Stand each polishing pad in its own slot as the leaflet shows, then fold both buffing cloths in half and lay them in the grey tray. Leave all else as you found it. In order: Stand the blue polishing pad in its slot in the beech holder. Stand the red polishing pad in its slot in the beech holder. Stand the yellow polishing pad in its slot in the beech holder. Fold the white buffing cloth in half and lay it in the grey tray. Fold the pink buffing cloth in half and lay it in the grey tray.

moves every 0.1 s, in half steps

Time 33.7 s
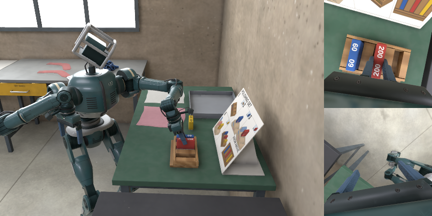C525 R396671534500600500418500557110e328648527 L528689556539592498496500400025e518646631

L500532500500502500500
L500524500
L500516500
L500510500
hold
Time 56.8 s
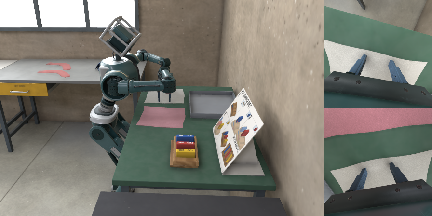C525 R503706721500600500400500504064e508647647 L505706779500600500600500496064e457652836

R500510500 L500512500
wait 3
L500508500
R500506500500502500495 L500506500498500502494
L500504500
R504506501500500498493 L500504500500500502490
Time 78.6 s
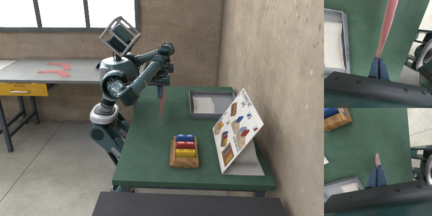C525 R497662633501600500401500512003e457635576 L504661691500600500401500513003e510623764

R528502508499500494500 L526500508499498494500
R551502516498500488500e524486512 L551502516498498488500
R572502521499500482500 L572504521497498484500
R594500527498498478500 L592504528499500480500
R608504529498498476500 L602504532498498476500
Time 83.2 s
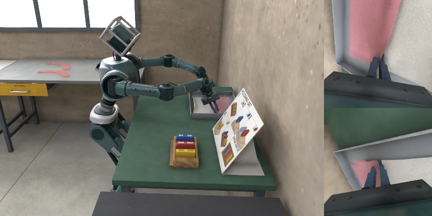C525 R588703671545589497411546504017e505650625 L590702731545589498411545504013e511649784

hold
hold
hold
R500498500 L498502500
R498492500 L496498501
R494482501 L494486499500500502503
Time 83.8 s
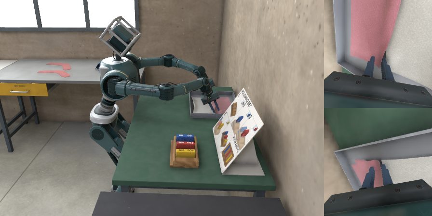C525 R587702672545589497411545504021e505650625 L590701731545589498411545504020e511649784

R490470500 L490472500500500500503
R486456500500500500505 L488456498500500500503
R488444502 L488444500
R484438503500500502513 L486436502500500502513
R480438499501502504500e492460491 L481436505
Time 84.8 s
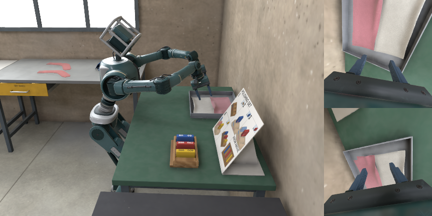C525 R566677670535593498407536504069e500636615 L569677734535594498407535504069e506637794

R401470492501500518500 L402472520501500520500
R399470492501500518517 L402470518501500520517
R397470490501500520500 L400470518501500520500
R403470491501500518500 L406470517501500518500e477482530
R416474491501500516500 L415474516501498516500e478482526
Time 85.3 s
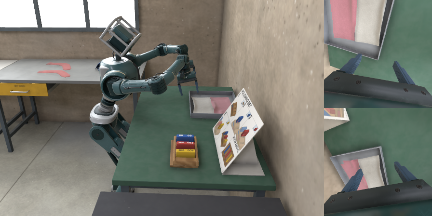C525 R541669668521598499402521504090e494632605 L544669739520598499402521504090e500633804

R434480494500502514500 L435480513502498514500e483486519
R455486495500502510500 L455488509502500510500
R475492498499500506500 L474494504
R490498500
R498500500500500502500 L498500500500500502500
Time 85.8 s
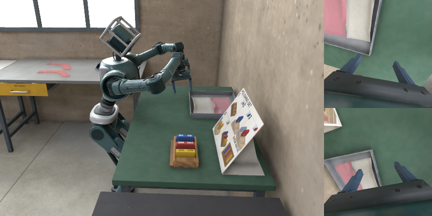C525 R532666667515599498401515505090e492630603 L535666741515599499401515504090e497631807

hold
hold
B499500502
B498500510
B495500522
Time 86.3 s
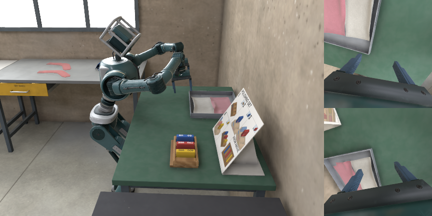C525 R532666669515599499401515503090e492630604 L534667743515599500401515503090e496631808

B493500535
B491500546
B489500555
B487500564
B485499570
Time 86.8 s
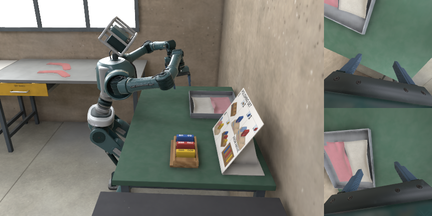C525 R532667691515599502402515484090e504630617 L519667763514599502402515484090e472631819

B484499577
B484499579
B484500582
B484500582
B484500579
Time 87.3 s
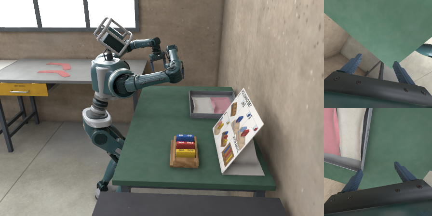C525 R522666723514599506411515457090e517630644 L490667789513599506411515456090e429631828

B484499576
B486499569
B488499562
B490500552
B491500543
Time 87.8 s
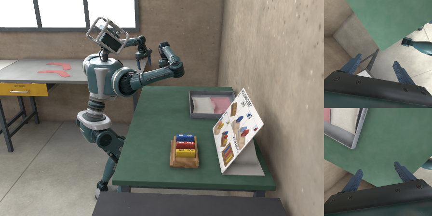C525 R509666745512599509423515438090e522630669 L462667802511599509423515437090e392631826

B493500533
B496500521
B498500509
hold
hold
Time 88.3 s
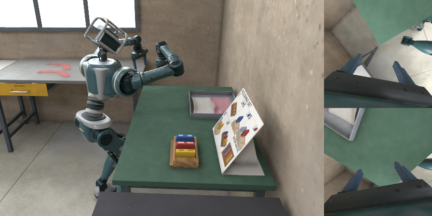C525 R505666749512599509426515434090e522630675 L456667804511599510427515434090e382631824

hold
hold
R507502493500506500495
R518502486503512500489
R531506473506520499500
R543508464508528499494
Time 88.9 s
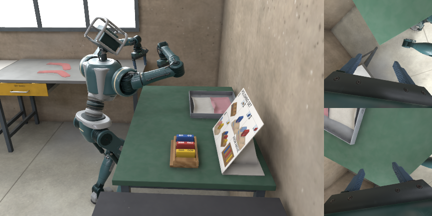C525 R509667747513599510421516440079e523631671 L456667804511599510427515434090e382631824

R550510457511534498500
R554508455511538498494
R554508455510538500500
R553510457508536499495
R554510455510536497500
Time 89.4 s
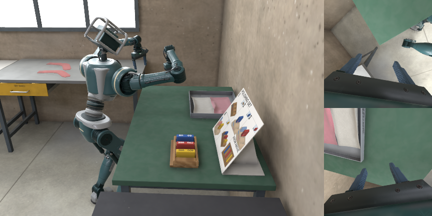C525 R523669735518597514407521471063e523635656 L456667804511599510427515434090e382631824

R555510454510536497495
R555510454510538500500
R554510455510538500494
R554508455510536497500
R554508455510536497495
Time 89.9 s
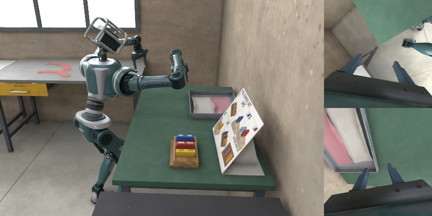C525 R536672724523596516403523502052e522639643 L456667804511599510427515434090e382631824

R555510454510536500500e485504455
R555510454510538500495e486506461
R553508454510536497500e487508463
R553508454510536497494
R555508454510538497500
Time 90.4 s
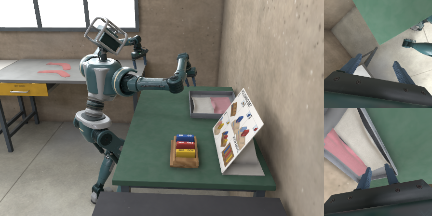C525 R552674711530594515411523539036e518641632 L456666804511599510427515434090e382631824

R554510455508536499495
R554510455510536500500
R555510454511538498494
R554508452510538497500
R554508452510536497495
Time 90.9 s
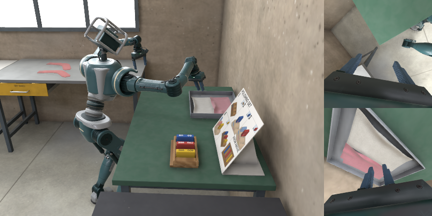C525 R566677699536593512429519568025e515644627 L456667804511599510427515434090e382631824

R553508454510536497500
R555510454508536499495
R554510455508536499500
R554510452511536498495
R554510452511536498500
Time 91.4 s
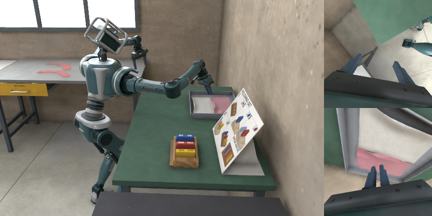C525 R580679687540591507456512589010e514646624 L456667804511599510427515434090e382631824

R554508452510538497497
R553510454508538499500
R553510454508536499495
R554508452510536497500
R551510456510536497500
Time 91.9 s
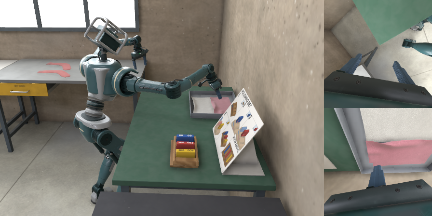C525 R593682675542591502484505599000e515646626 L456667804511599510427515434090e382631824

R547518462508530499500e508496516
R543526471506522499500
R536532484
R530542492501504498500
R527546500
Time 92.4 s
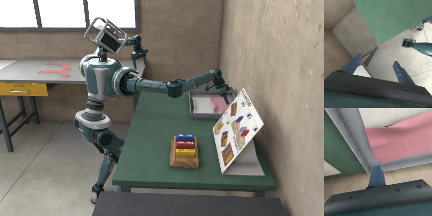C525 R605689667543590498505500600000e517647630 L456667804511599510427515434090e382631824

R524544500
R517532500
R513520499
R506510499
hold
